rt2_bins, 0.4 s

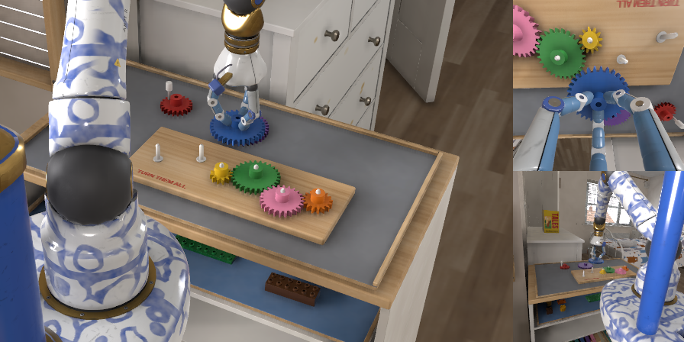R 544 12 100, 1 1 -100, 52 85 1, 17, tips 0 -17 146, 14 9 146, -14 8 146. Base. Camera -632 -518 963, 74 30 -61, 42 -91 5

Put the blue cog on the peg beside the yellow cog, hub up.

0 92 161 124 129 129 133 251 128 128 128 128 128 128 128 128 128 128 128 128
